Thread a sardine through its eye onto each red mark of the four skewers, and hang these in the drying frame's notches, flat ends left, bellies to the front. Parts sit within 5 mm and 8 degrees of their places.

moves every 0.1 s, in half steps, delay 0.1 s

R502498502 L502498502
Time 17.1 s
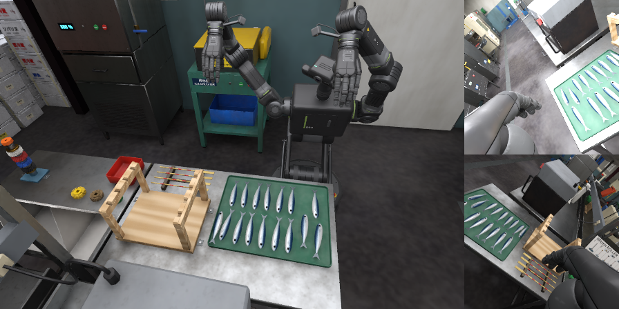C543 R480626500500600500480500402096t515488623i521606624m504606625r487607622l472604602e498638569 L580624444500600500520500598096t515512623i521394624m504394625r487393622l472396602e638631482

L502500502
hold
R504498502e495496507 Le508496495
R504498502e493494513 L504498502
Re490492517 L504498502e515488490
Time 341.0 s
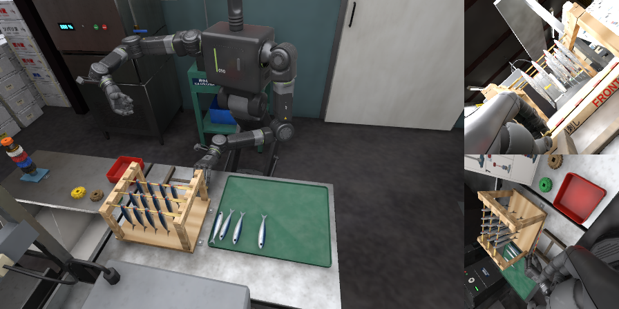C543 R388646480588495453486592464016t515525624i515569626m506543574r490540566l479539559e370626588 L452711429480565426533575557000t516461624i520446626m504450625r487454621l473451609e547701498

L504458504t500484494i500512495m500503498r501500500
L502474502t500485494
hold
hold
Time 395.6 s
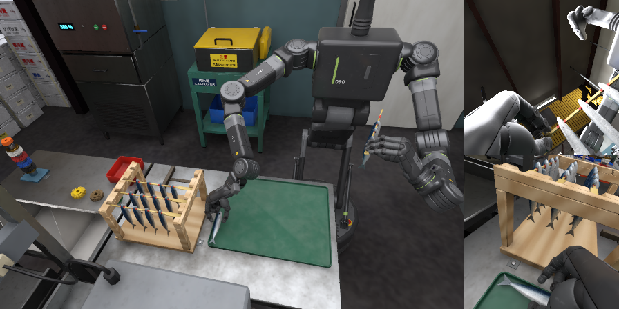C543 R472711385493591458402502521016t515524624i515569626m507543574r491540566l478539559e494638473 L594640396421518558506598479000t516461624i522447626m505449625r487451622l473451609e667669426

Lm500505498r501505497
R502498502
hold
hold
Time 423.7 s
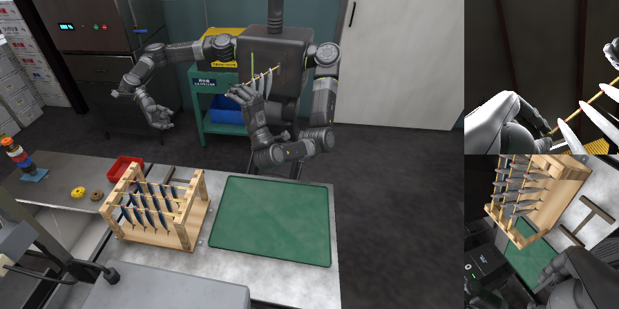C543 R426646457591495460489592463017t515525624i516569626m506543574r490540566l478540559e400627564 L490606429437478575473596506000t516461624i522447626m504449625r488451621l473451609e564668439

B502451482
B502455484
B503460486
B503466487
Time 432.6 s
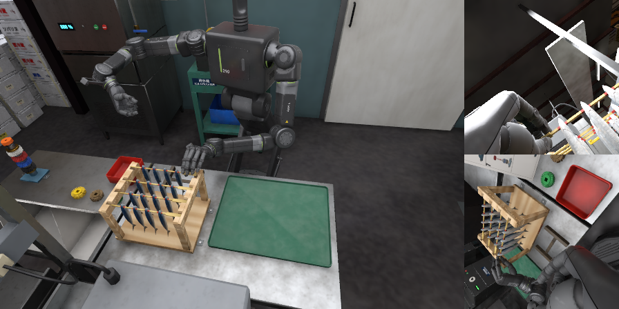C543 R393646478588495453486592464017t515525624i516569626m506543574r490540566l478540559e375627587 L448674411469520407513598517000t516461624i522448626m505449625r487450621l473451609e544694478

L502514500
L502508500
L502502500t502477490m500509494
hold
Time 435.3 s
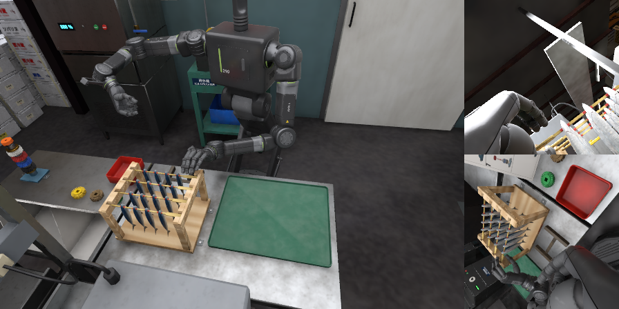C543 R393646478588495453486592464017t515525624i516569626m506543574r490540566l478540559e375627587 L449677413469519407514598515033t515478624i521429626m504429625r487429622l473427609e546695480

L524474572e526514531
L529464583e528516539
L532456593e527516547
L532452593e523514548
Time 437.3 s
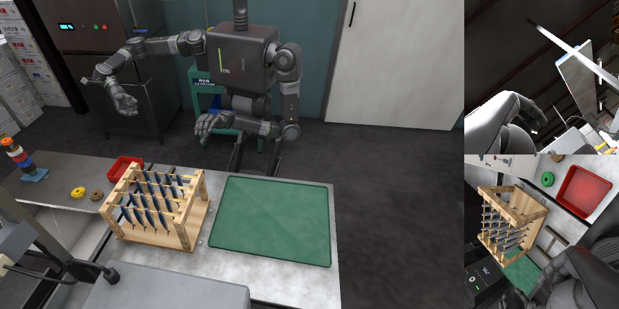C543 R393646479588495453486592464017t515525624i516569626m506543574r490540566l478540559e375627587 L460663446469519407514598515034t515478624i521429626m504428625r487428622l473426609e555700495

done
